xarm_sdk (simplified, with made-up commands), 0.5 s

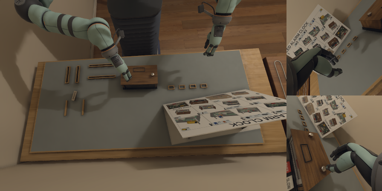R 561 -47 125, 9 4 -99, 88 47 10, 23, tips 13 21 105, 21 57 105, 6 56 106. L 467 322 136, 0 0 -100, -100 9 0, 21, tips 13 -22 105, 20 -56 106, 5 -56 105. Base. Camera 813 46 682, -27 -3 -96, 5 100 -5
right.set_servo_cartesian([561.3, -46.8, 125.4, 174.3, 0.3, 118.4])
right.set_gripper_position(241)
right.move_thumb(13.3, 20.9, 105.1)
right.move_index(20.5, 56.6, 105.2)
right.move_middle(5.6, 56.0, 105.7)
left.set_servo_cartesian([466.8, 321.8, 135.8, -179.8, -0.2, -95.0])
left.set_gripper_position(223)
left.move_thumb(13.1, -22.5, 104.9)
left.move_index(20.1, -56.3, 105.6)
left.move_middle(5.4, -56.1, 104.9)
base.move(0.0, 0.0, 0.0)

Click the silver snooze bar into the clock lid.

right.set_servo_cartesian([560.9, -46.7, 132.3, 174.2, 0.3, 118.4])
right.set_gripper_position(235)
right.move_thumb(12.9, 21.8, 105.5)
right.move_index(19.7, 55.9, 105.7)
left.set_servo_cartesian([466.3, 321.8, 135.7, -179.8, -0.3, -95.1])
left.set_gripper_position(224)
left.move_index(20.1, -56.2, 105.6)
left.move_middle(5.8, -55.6, 104.8)
